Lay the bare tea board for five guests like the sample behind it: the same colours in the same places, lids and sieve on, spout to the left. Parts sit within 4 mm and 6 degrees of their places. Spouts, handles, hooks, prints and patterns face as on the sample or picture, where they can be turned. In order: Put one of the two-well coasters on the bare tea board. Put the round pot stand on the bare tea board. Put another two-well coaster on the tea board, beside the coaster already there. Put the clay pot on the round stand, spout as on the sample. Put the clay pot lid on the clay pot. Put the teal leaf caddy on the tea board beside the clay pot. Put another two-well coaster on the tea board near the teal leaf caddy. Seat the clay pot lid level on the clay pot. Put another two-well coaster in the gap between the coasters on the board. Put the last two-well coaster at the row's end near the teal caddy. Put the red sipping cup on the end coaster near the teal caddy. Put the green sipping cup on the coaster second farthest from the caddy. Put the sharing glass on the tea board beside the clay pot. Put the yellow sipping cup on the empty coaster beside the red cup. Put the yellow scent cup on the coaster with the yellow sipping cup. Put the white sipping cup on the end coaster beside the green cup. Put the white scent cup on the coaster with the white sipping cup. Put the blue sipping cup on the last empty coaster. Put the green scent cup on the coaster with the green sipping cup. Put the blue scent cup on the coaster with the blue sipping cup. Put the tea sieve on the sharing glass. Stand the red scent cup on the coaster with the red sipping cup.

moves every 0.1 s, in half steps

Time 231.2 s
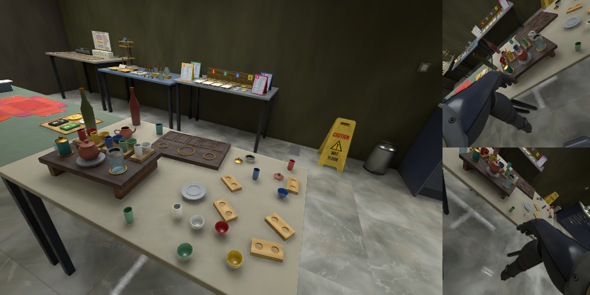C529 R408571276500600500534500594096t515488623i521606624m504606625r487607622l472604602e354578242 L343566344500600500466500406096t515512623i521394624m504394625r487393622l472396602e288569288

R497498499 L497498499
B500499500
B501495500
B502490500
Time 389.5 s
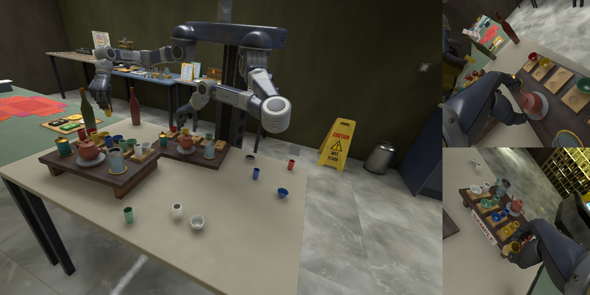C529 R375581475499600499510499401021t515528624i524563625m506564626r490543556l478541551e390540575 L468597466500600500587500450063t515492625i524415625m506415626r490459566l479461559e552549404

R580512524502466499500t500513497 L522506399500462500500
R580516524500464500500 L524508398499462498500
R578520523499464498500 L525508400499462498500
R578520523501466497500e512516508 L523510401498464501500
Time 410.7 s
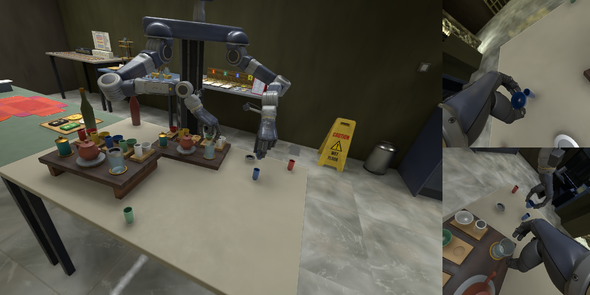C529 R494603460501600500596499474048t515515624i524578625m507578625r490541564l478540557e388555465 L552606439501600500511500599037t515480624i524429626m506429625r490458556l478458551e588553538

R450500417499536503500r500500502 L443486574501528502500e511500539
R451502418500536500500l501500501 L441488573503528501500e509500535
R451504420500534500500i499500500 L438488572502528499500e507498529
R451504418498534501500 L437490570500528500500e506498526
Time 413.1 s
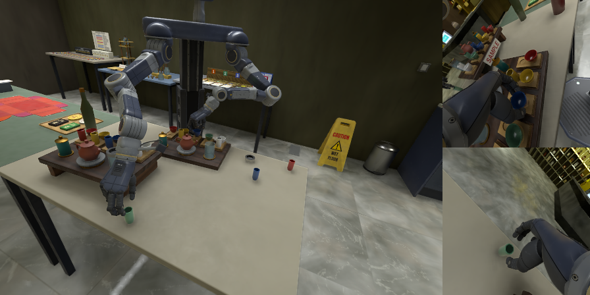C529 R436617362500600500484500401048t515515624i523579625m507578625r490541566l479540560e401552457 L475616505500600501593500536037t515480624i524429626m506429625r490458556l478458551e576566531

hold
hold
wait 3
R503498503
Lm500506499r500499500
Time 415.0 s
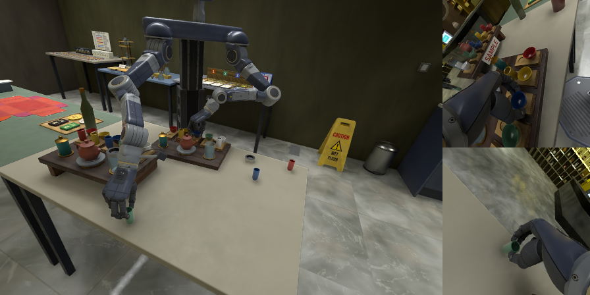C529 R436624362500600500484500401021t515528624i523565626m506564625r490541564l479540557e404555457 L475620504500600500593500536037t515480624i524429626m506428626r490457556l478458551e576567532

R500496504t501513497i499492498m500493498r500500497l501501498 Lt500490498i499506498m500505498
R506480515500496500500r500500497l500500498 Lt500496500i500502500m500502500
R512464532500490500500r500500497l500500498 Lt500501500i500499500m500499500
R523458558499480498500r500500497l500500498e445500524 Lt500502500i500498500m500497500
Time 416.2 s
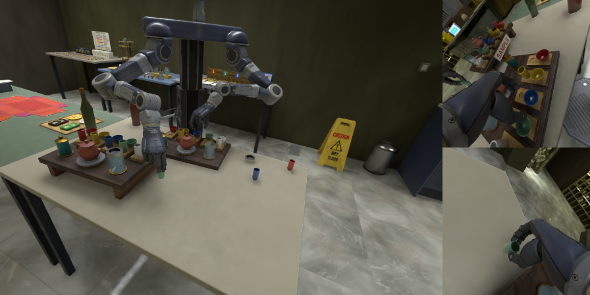C529 R453607403500600500539500408021t515528624i523564625m506563625r490542556l478542551e379557474 L481608499500600500587500549053t515487624i524419626m506419626r490459561l478460557e579564534

R540472590500462500500e476488516 L569472434500466500500r500500502
R538472590500464500500e479488513 L570482432500466500500r500500502
R538472590502464499500 L570488432499468498500l501500501
R538472590502464499500 L570494432499468498500r500500502
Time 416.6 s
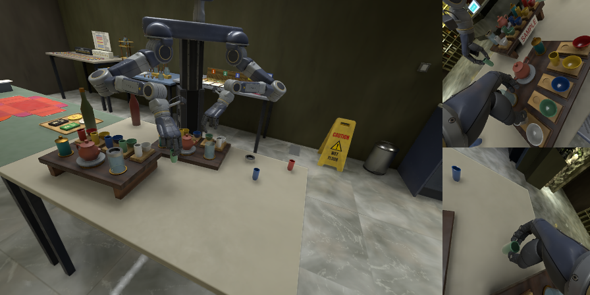C529 R461601423500600500563500423021t515528624i523564625m506563625r490542556l478542551e374554478 L496603484500600500572500569053t515487624i524419626m506419626r490459564l479460559e583561539

R540472590502464499500 L572496431500466500500e510490513
R538476590500464500500 L572498431500466500500r500501501e507492506
R538478592500464500500 L572498431499466498500r500501501e503496501
R538480592502464499500t500514496r500501499 L570500432497468499500e499498496
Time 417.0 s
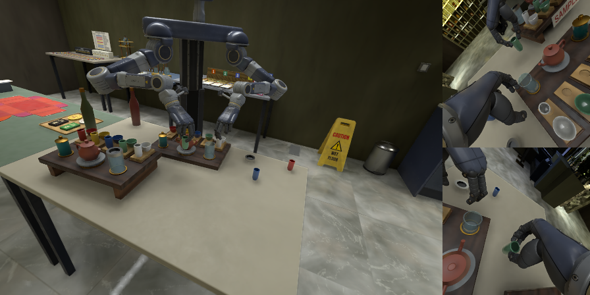C529 R470596443500600500582500443021t515528624i523564625m506563625r490542556l478542551e373552477 L512603468500600501552499586053t515487624i524419626m506419626r490460566l479460559e585559541

R538484592502464499500 L568502432498468501500e499498492
R539490594500464500500 L570506432500466500500e497500486
R541494593500464500500 L570506432499466498500e493500481
R540502592502464499500 L568508432499468498500e491500478
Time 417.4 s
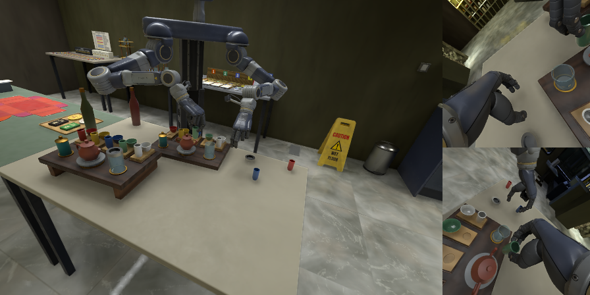C529 R479593464500600500595500468021t514528624i523564625m506564625r490543556l478542551e376552473 L528604452500600501528499596053t515487624i524419626m506419626r490460566l479460559e584559538

R538512590500464500500 L568512432498468501500e490500474
R534526587500466500500 L568518432497466499500e488500470
R533542579502466499500 L565522436499468498500
R523556560502468499500 L554530446499472498500
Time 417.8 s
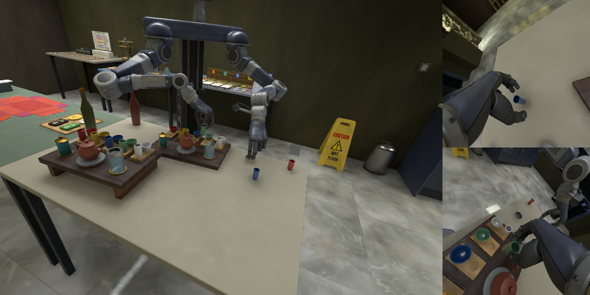C529 R486598480500600500600500491021t514528624i523564625m506564625r490543556l478542551e385556468 L541608439500600501506499600053t515487624i524419626m506419626r490460566l479460559e582559532

R515562537500472500500 L543536457497476499500
R505554519500482500500 L527536475497482499500
R501540508500490500500 L511532489500490500500
R500520504 L503518497500496500500
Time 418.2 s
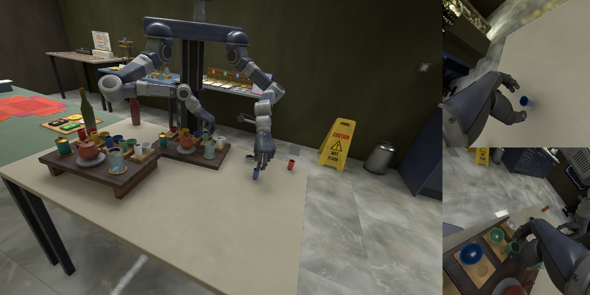C529 R489611487499600500600501510021t514528624i523564625m506564625r490543556l478542551e387558468 L550616430500600501490499599053t515487624i524419626m506419626r490460566l479460559e578562529

L501506502
hold
hold
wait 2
R498500501
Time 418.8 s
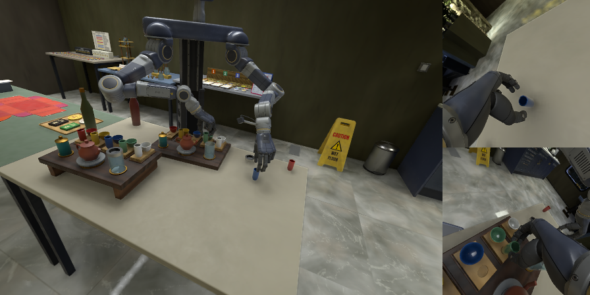C529 R489612487500600500599500510021t514528624i523564625m506564625r490543556l478542551e387559468 L550617430500600501489499599053t515487624i524419626m506419626r490460566l479460559e578562529

hold
R498500501
hold
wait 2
R503500503499500498500 L496520501497500499500t500491500i500508500m500509500
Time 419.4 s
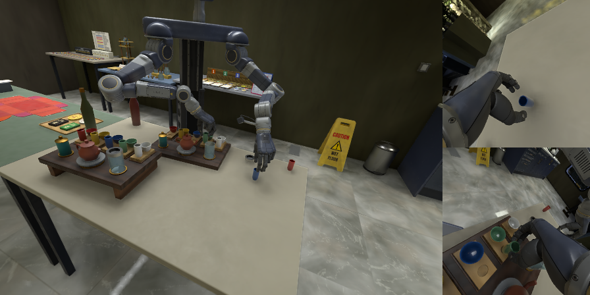C529 R489612487500600500599500510021t514528624i523564625m506564625r490543556l478542551e387558468 L550617430500600501489499599053t515487624i524419626m506419626r490460566l479460559e578562529

R506502504497500499500 L496540500t500488500i500512500m500513500e490512497
R503504503 L497536499t500488500i500512500m500513500
R501504502 L500520500t500490500i500513500m500512500
R499506503 Lt500491500i500506500m500506500
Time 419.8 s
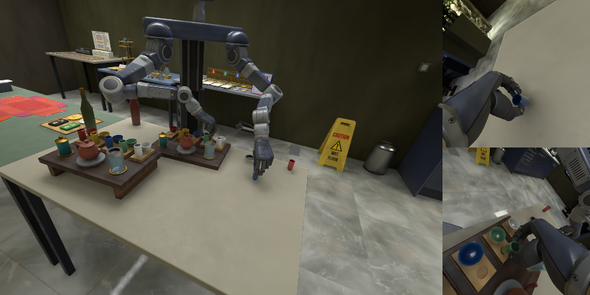C529 R490613487500600499599500510021t514528624i523564625m506564625r490543556l478542551e388560468 L550624429500600500489500599023t515473625i524436626m506435626r490460566l479460559e576564529

R499508503 Lt500501500i499503500m500501500
R499510503 Lt501496498i499502499m500503498r500500499
R499510503 Lt501491497i499505498m500506497r500500497l500500498
Lt501486496i499506498m500507497
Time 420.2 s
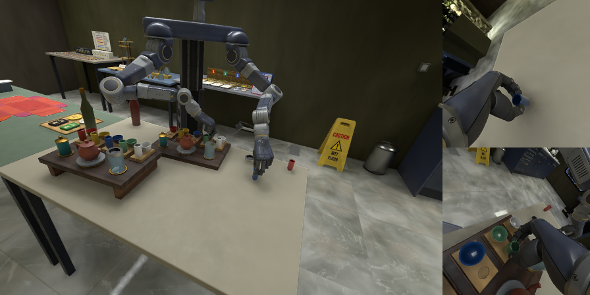C529 R490615487500600499599500510021t514528624i523564625m506564625r490543556l478542551e387560469 L550624429500600500489500599021t515473624i524437625m506436625r490460564l479460558e576565529

Lt500491498i500503499m500505498r500500497l500500497
Lr500500497
Ll501499498
Rt501510497i499494498m500495498 Li499503499r500500497l501499498
Rt500503499i500498499m500498499
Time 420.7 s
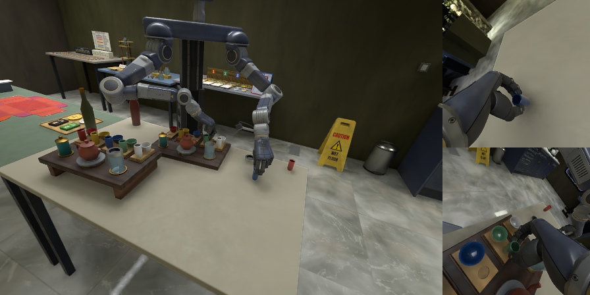C529 R490615487500600499599500510021t514528624i523564625m506564625r490543556l478542551e387560469 L550624429500600500489500599021t515473624i524437625m506436625r491460560l479459554e576565529

Rt500499500i500501500m500501500 Lr500500497l500500498
Rt500498500i500503500m500502500
R501496502t500497500i500504500m500504500 Lr499499498l500500498
R501482502t500496500i500504500m500504500e505488490
R498468501502502499500t500496500i500505500m500506500r500498504l501498503 L499494503
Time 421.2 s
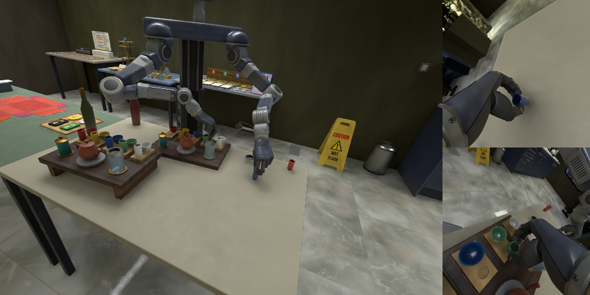C529 R490614487500600499599500510029t514524624i524568625m507568625r490543556l478542551e388559468 L550624429500600500489500599021t515473624i524437625m506436625r490459557l479459552e576564529

R489456494502510499500t501498500r500499504l500499503 L495474504500504500500r500499499l500499499
R478448483500520500500r500498507l500498505 L487448511500508500500
R466452475500524500500l500499503 L468436528500518500500
R456460466500526500500r500500503l500500503 L447434545500528500500r500498499e526476516
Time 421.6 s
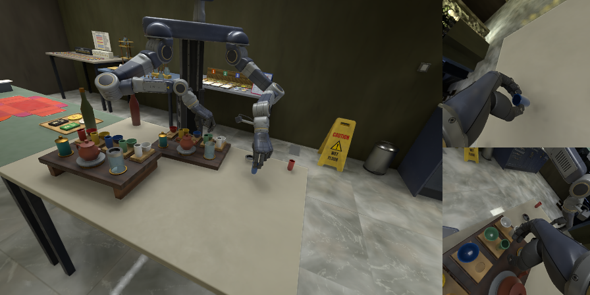C529 R485604484500600500600500497035t515522624i523572625m507572625r490540563l478539556e382556470 L546615432500600500497500600021t515473624i524437625m506436625r490459556l478458551e579562530

R450466461500526500500r500500502l501500502 L434440556500534500500t500490497m500506498
R450472460500524500500r500500502 L429450560501534502500t500488497i499504499
R451478457500524500500r500500502l501500501 L425458562503534501500i499505499
R450482455501526502500l500500501 L424464564502534499500t501488497m500507497e510486505
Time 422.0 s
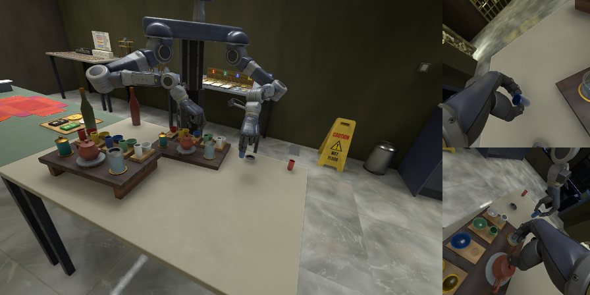C529 R476598475501600500598499480035t515522624i523572625m507572625r490540565l479539558e370551479 L533605443500600499519501598021t515472624i524437625m506436625r490457556l478458551e583559534

R448482454501526502500r500500501 L422466565500532500500e509486501
R448482456500526500500 L424466564501532502500e506488498
R448484456498526501500 L422470565501534502500e501490491
R448484456498524501500 L422472565500534500500e499490486
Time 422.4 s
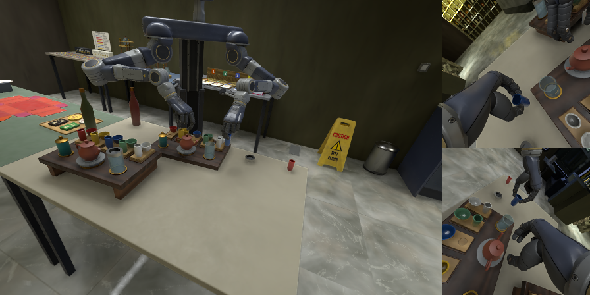C529 R463594464500600500591500459035t515522624i523572625m507572625r490540566l478539559e362546489 L514597459500600500546501589021t515472624i523437625m507436625r490457556l478458551e584556534

R448484456500524500500 L422474565500532500500e496492478
R448484456500526500500 L421478566503532501500e491494471
R448484456500526500500 L421484568503534501500e486496469
R448484454500526500500 L421490568500534500500e482498466
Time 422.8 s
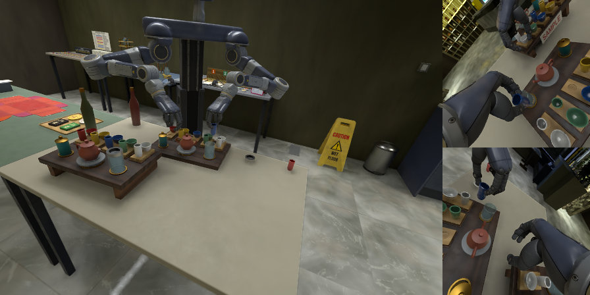C529 R451590453501600500581500442035t515522624i523572625m507572625r490540566l478539559e357542498 L496592473500600500567500574021t515472624i523437625m507436625r490457556l478458551e582555528

R448484456498524501500 L421500568500532500500e476504462
R451484457501524502500 L422512565501532502500e468512463
R454484460501524502500 L427532561501532502500t500493498i500502499m499505498e467520472
R458486465500520500500 L439552552500532500500e469524480
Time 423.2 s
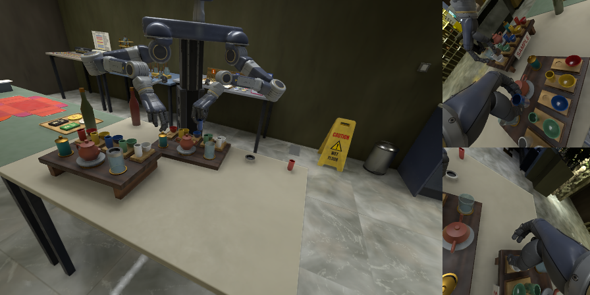C529 R441587444500600501571500429035t515522624i523572625m507572625r490540566l478539559e355539502 L481594485500600500582500558021t515472624i524437625m506436625r490457556l478458551e576557520

R465490471498514501500 L457564538500530500500t500492498i500503499e480522493
R472490479498510501500 L475566525501526502500t501490498m500506498e491518504
R485494489 L490558513501518502500t501489498i499504499e496512506
L498542505498510501500t501488497i499505499m500507498e498508507
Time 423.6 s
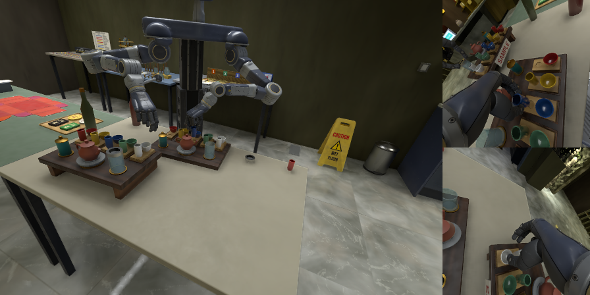C529 R433585438500600500563500422035t515522624i523572625m507572625r490540566l478539559e354538505 L472609493500600501593500538021t515472624i524437625m506436625r490457556l478458551e572561520

L501522504t500491498i499504499m500506498e500504504
Lt500492498i500503499
Lt500493498m500505498
hold
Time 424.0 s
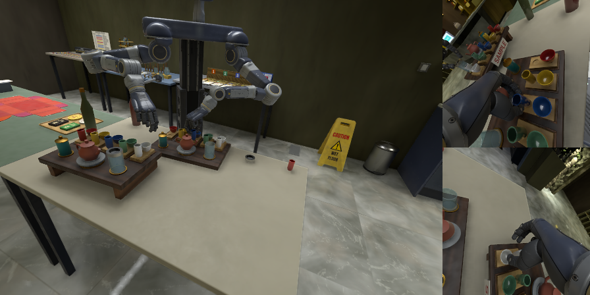C529 R433585438500600500563500422035t515522624i523572625m507572625r490540566l478539559e354538505 L472612493500600500593500536021t515472624i524437625m506436625r490457556l478458551e572562520

L501498502
hold
R503498503
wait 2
R501498504
hold
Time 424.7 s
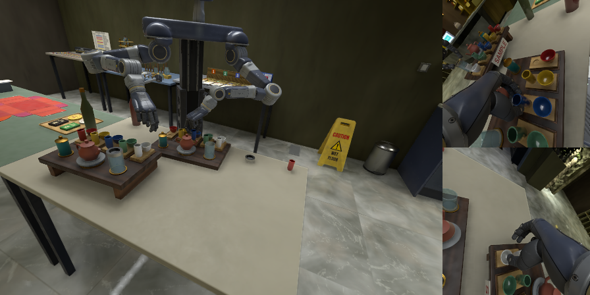C529 R434585438500600500563500422035t515522624i523572625m507572625r490540566l478539559e354538504 L472612493500600500593500536021t515472624i524437625m506436625r490457556l478458551e572562520

hold
L500502504497500499500
L500506504493500498500
L500510504
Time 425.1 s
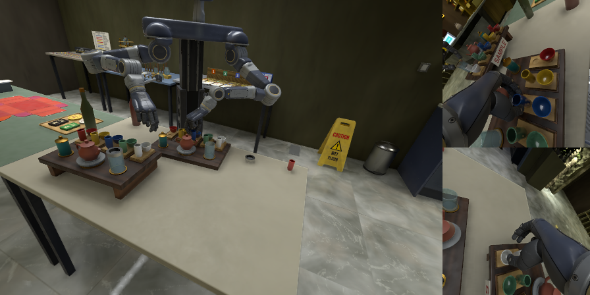C529 R434585438500600500563500422035t515522624i523572625m507572625r490540566l478539559e354538504 L472613493501600498593500536021t515472624i524437625m506436625r490457556l478458551e572563521

L501510502
L503510501
L501508502
L501504502
